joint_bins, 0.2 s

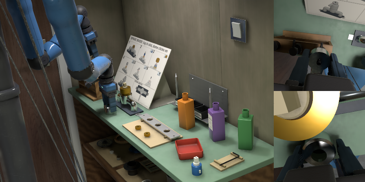R joints -47 15 68 0 -83 52, 379 104 30, 0 0 -100, -8 -100 0, 64. L joints 18 1 123 0 -110 -23, 442 331 238, 24 8 -97, -8 -99 -10, 38. Torso joints 785. Base. Camera -453 -1584 801, 47 81 -35, 84 -54 -10

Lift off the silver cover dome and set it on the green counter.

128 126 131 128 127 128 196 127 127 131 128 128 128 76 128 128 128 128
